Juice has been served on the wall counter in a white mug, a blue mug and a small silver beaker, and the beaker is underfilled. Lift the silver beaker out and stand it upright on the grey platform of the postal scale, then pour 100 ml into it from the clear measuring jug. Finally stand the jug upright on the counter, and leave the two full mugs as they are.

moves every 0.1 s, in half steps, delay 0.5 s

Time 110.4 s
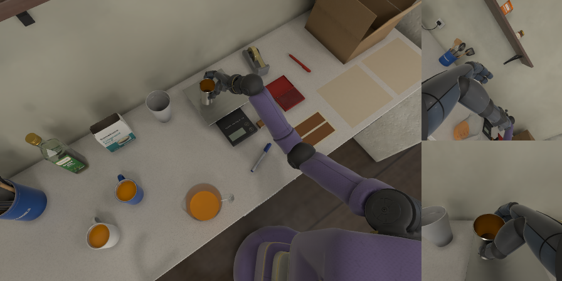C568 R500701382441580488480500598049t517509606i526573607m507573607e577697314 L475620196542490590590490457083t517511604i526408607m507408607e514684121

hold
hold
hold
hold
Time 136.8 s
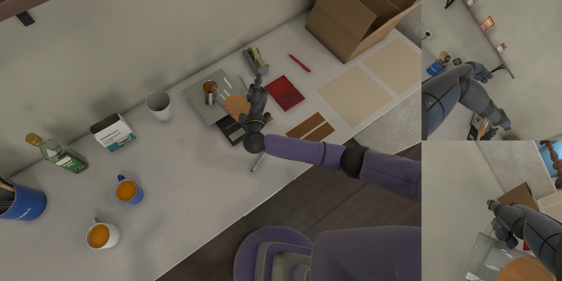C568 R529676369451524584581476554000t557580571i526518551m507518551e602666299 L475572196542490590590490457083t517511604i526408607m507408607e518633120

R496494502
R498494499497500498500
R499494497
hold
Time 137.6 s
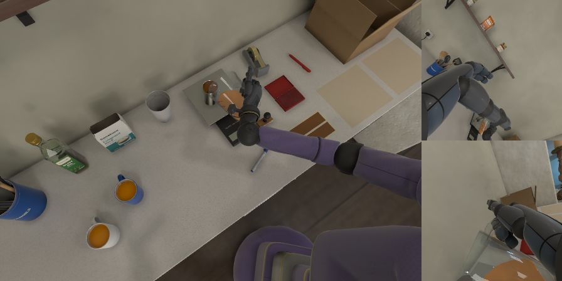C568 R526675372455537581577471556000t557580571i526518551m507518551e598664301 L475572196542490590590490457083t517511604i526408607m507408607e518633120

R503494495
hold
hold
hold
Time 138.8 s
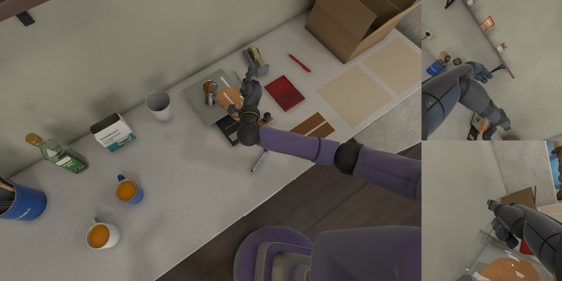C568 R525675371455537581577471556000t557580571i526517551m507517551e598664301 L475572196542490590590490457083t517511604i526408607m507408607e518633120

hold
hold
hold
hold
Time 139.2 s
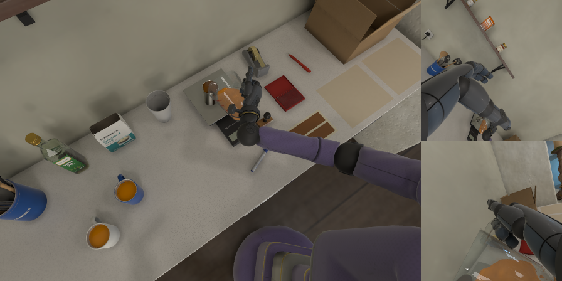C568 R525675371455537581577471556000t557580571i526517551m507517551e598664301 L475572196542490590590490457083t517511604i526408607m507408607e518633120

hold
hold
hold
hold
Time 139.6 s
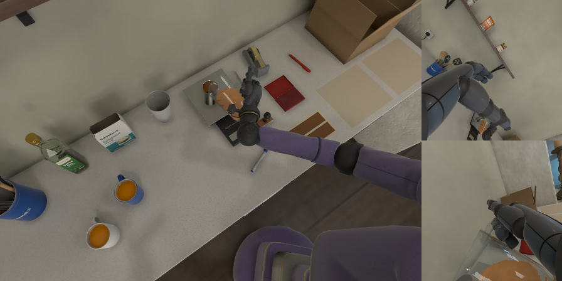C568 R525675371455537581577471556000t557580571i526517551m507517551e598664301 L475572196542490590590490457083t517511604i526408607m507408607e518633120

hold
hold
hold
hold
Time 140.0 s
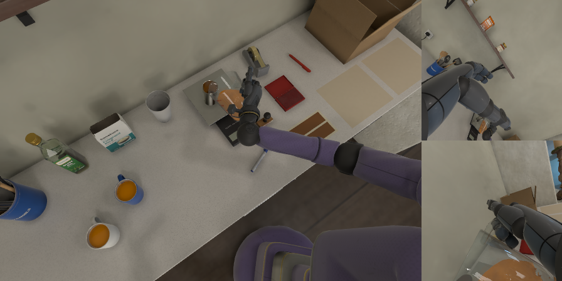C568 R525675371455537581577471556000t557580571i526517551m507517551e598664301 L475572196542490590590490457083t517511604i526408607m507408607e518633120

hold
hold
hold
hold
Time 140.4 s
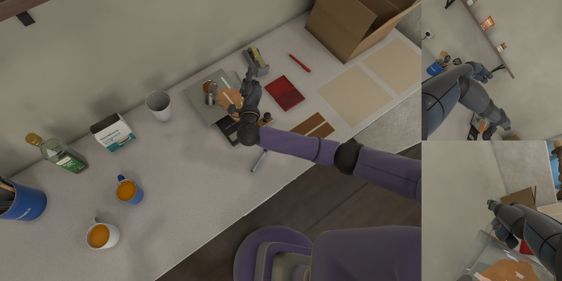C568 R525675371455537581577471556000t557580571i526517551m507517551e598664301 L475572196542490590590490457083t517511604i526408607m507408607e518633120

hold
hold
hold
hold
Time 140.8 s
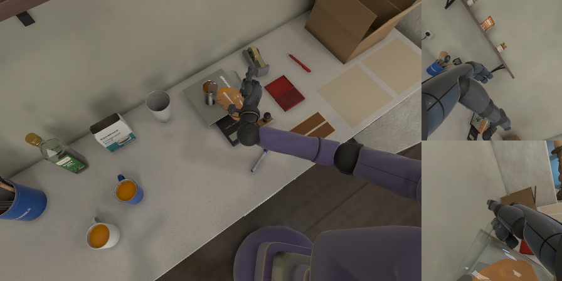C568 R525675371455537581577471556000t557580571i526517551m507517551e598664301 L475572196542490590590490457083t517511604i526408607m507408607e518633120

hold
hold
hold
hold
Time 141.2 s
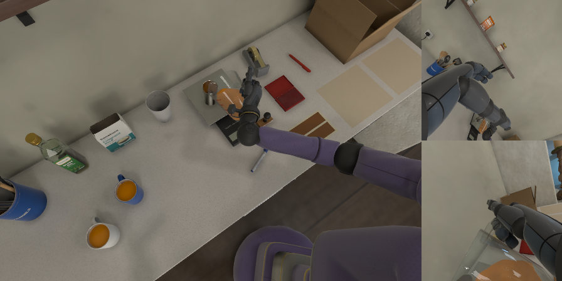C568 R525675371455537581577471556000t557580571i526517551m507517551e598664301 L475572196542490590590490457083t517511604i526408607m507408607e518633120

hold
hold
hold
hold
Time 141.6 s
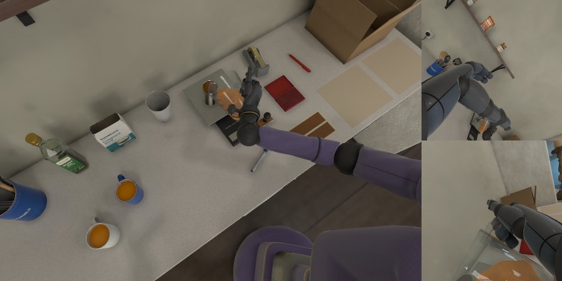C568 R525675371455537581577471556000t557580571i526517551m507517551e598664301 L475572196542490590590490457083t517511604i526408607m507408607e518633120

hold
hold
hold
hold
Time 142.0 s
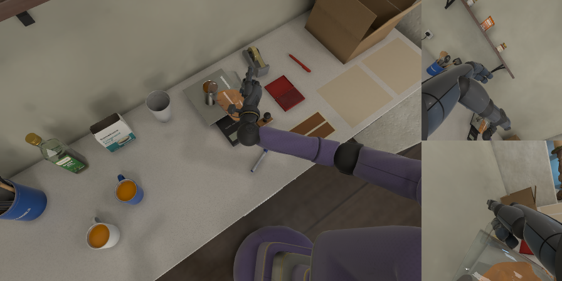C568 R525675371455537581577471556000t557580571i526517551m507517551e598664301 L475572196542490590590490457083t517511604i526408607m507408607e518633120

hold
hold
hold
hold
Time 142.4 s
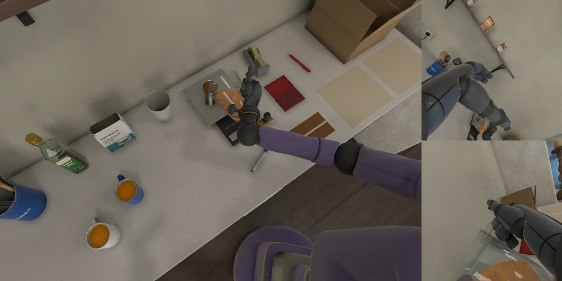C568 R525675371455537581577471556000t557580571i526517551m507517551e598664301 L475572196542490590590490457083t517511604i526408607m507408607e518633120

hold
hold
hold
hold
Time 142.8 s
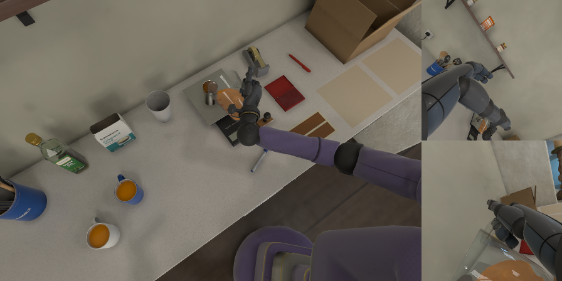C568 R525675371455537581577471556000t557580571i526517551m507517551e598664301 L475572196542490590590490457083t517511604i526408607m507408607e518633120

hold
hold
hold
hold
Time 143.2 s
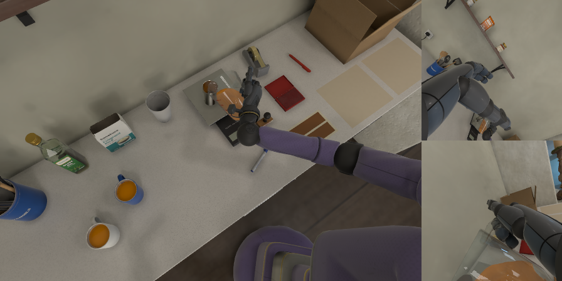C568 R526675371455537581577471556000t557580571i526517551m507517551e598664301 L475572196542490590590490457083t517511604i526408607m507408607e518633120

hold
hold
hold
hold
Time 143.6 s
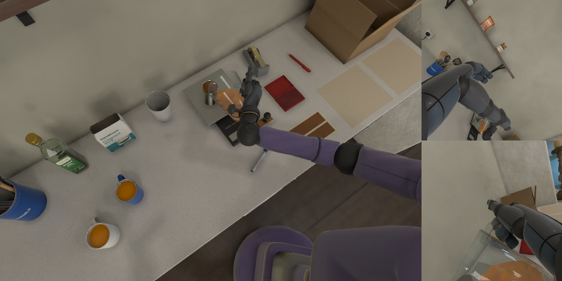C568 R526675371455537581577471556000t557580571i526517551m507517551e598664301 L475572196542490590590490457083t517511604i526408607m507408607e518633120

hold
hold
hold
hold
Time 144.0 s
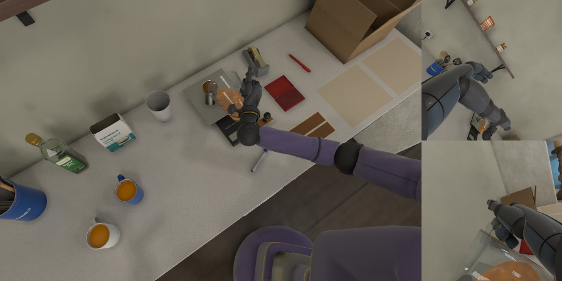C568 R526675371455537581577471556000t557580571i526517551m507517551e598664301 L475572196542490590590490457083t517511604i526408607m507408607e518633120

hold
hold
hold
hold
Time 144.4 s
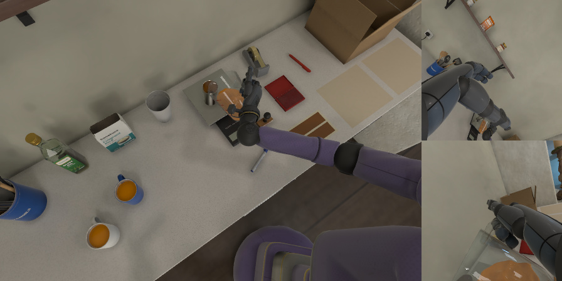C568 R525675371455537581577471556000t557580571i526517551m507517551e598664301 L475572196542490590590490457083t517511604i526408607m507408607e518633120

hold
hold
hold
hold
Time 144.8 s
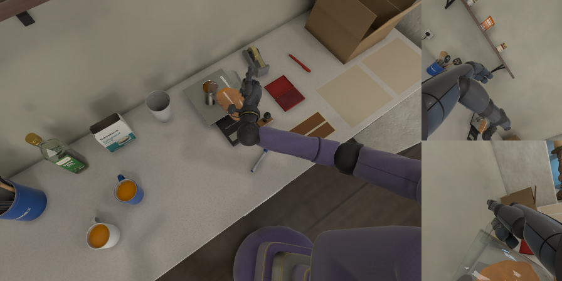C568 R525675371455537581577471556000t557580571i526517551m507517551e598664301 L475572196542490590590490457083t517511604i526408607m507408607e518633120

hold
hold
hold
hold
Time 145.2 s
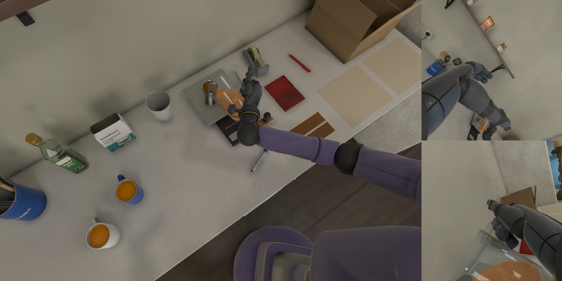C568 R525675371455537581577471556000t557580571i526517551m507517551e598664301 L475572196542490590590490457083t517511604i526408607m507408607e518633120

hold
hold
hold
hold
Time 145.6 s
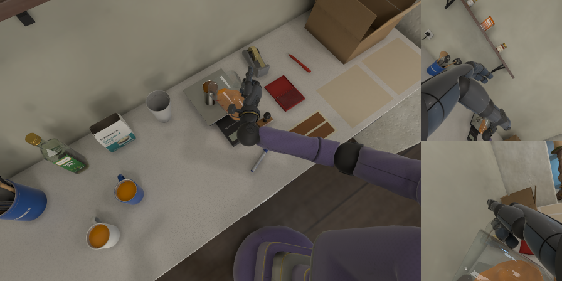C568 R526675371455537581577471556000t557580571i526517551m507517551e598664301 L475572196542490590590490457083t517511604i526408607m507408607e518633120

hold
hold
hold
hold
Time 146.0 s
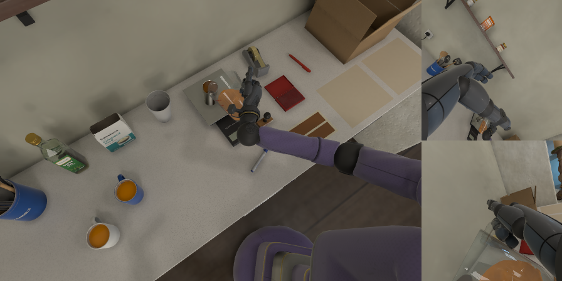C568 R526675371455537581577471556000t557580571i526517551m507517551e598664301 L475572196542490590590490457083t517511604i526408607m507408607e518633120

hold
hold
hold
R502494497498500499500
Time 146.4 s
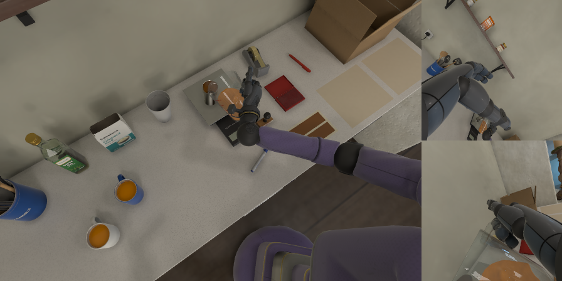C568 R525675371455537581577471556000t557580571i526517551m507517551e598664301 L475572196542490590590490457083t517511604i526408607m507408607e518633120

hold
R501492498498500496500
R501490498496500495500
R498488499494500491500
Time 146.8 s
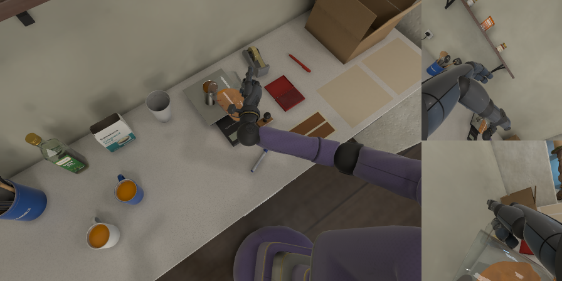C568 R525675371455537581577471556000t557580571i526517551m507517551e598664301 L475572196542490590590490457083t517511604i526408607m507408607e518633120

R498488499491500488500
R496486500490500485500e488490512
R495486501487500483500
R493484503485500479500
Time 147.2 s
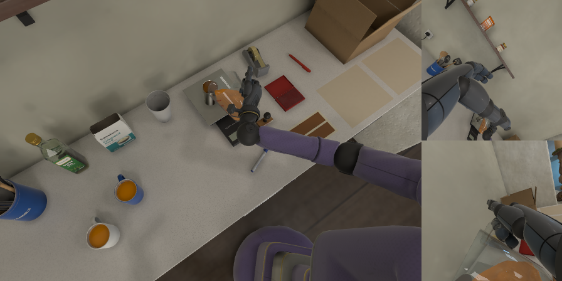C568 R525675371456539581577470557000t557580571i526517551m507517551e598664301 L475572196542490590590490457083t517511604i526408607m507408607e518633120

R492486502485500479500
R492484502486500480500
R493486503486500480500
R496486502487500483500
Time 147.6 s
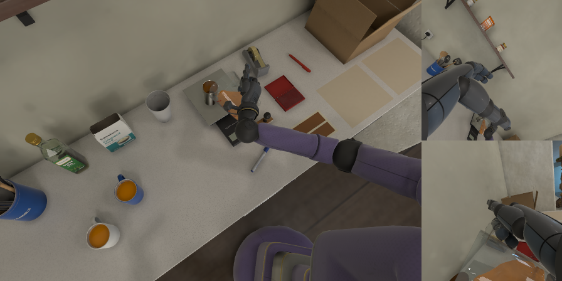C568 R524673372461550577573466559000t557580571i526517551m507517551e595662303 L475572196542490590590490457083t517511604i526408607m507408607e518633120

R497488501489500487500
R498490499492500490500
R500490500495500492500
R501492498496500495500
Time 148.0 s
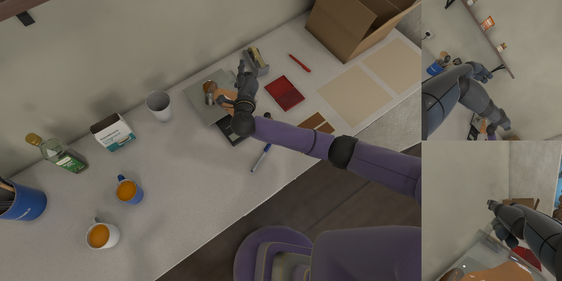C568 R522672373468562572568462563000t557580571i526517551m507517551e592661304 L475572196542490590590490457083t517511604i526408607m507408607e518633120

hold
R502494497
hold
hold
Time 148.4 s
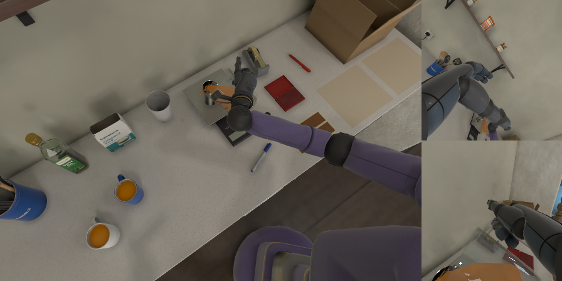C568 R521671374475569568564459565000t556580571i526517551m507517551e589658305 L475572196542490590590490457083t517511604i526408607m507408607e518633120

hold
hold
hold
hold
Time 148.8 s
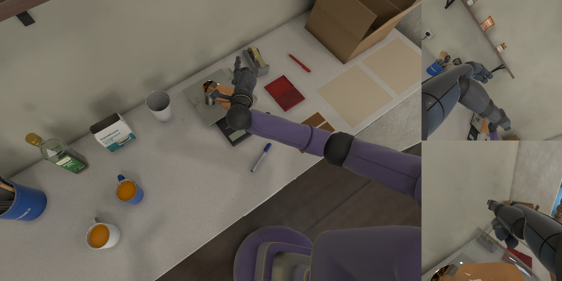C568 R521671374476570567564459566000t556580571i526517551m507517551e588658306 L475572196542490590590490457083t517511604i526408607m507408607e518633120

hold
hold
hold
hold
